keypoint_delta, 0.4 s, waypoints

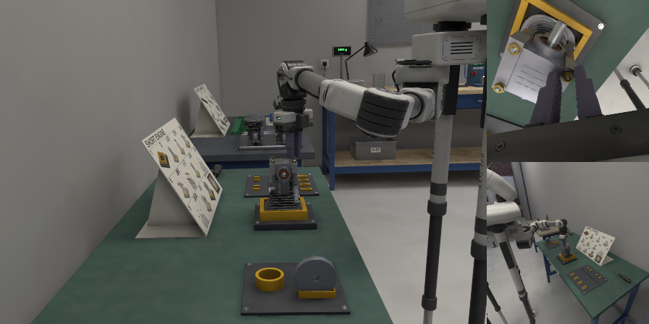R 131 281 1247, -1 100 -1, 77 1 63, 16. Base. Camera 1290, -1 23 97, 100 4 0

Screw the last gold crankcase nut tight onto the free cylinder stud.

R500500500515500489486500511 B500500500
